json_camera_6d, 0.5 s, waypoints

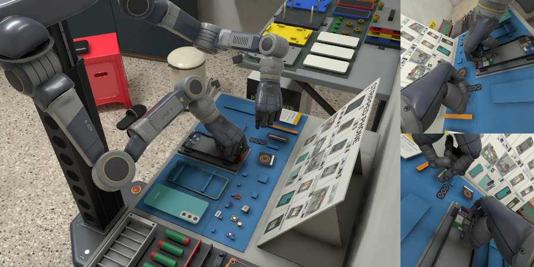R 90 58 1149, 6 75 65, 88 27 -39, 6, tips 18 31 107, 19 60 107, 6 45 63, -10 42 56, -22 42 51. L 176 -25 1179, -5 77 64, 12 -63 76, 0, tips 21 -44 80, 17 -48 125, 6 -43 74, -10 -40 66, -22 -39 60. Base. Camera 834, -5 -74 -67
{"right": {"position": [0.090, 0.058, 1.149], "rotation": [0.469, -0.598, 0.650, 0.882, 0.270, -0.387], "gripper": 0.006, "thumb": [0.018, 0.031, 0.107], "index": [0.019, 0.060, 0.107], "middle": [0.006, 0.045, 0.063], "ring": [-0.010, 0.042, 0.056], "little": [-0.022, 0.042, 0.051]}, "left": {"position": [0.176, -0.025, 1.179], "rotation": [-0.991, -0.114, 0.066, 0.123, -0.633, 0.764], "gripper": 0.000, "thumb": [0.021, -0.044, 0.080], "index": [0.017, -0.048, 0.125], "middle": [0.006, -0.043, 0.074], "ring": [-0.010, -0.040, 0.066], "little": [-0.022, -0.039, 0.060]}, "base": [0.000, 0.000, 0.000]}

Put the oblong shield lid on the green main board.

{"right": {"position": [0.091, 0.050, 1.134], "rotation": [0.359, -0.621, 0.697, 0.932, 0.203, -0.300], "gripper": 0.007, "thumb": [0.018, 0.031, 0.107], "index": [0.018, 0.064, 0.108], "middle": [0.006, 0.044, 0.067], "ring": [-0.010, 0.040, 0.058], "little": [-0.022, 0.041, 0.052]}, "left": {"position": [0.173, -0.021, 1.177], "rotation": [-0.991, -0.114, 0.066, 0.123, -0.633, 0.764], "gripper": 0.000, "thumb": [0.021, -0.044, 0.080], "index": [0.017, -0.047, 0.125], "middle": [0.006, -0.043, 0.074], "ring": [-0.010, -0.040, 0.066], "little": [-0.022, -0.039, 0.060]}, "base": [-0.001, 0.000, 0.000]}
